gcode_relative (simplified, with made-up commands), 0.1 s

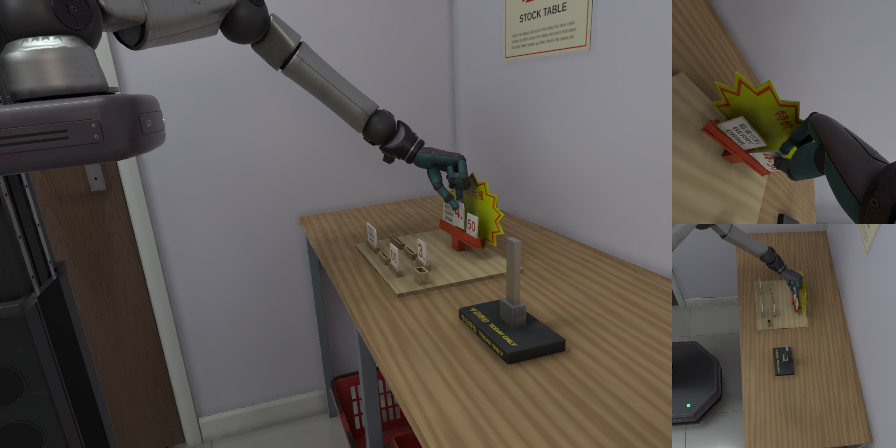R 707 165 881, 11 -50 -86, 99 -3 15, 0, tips 15 37 125, 17 51 125, 6 45 62, -10 43 56, -22 42 51. Camera 277 -696 1141, 17 94 -29, 97 -21 -10

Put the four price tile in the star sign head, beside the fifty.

G4 P0
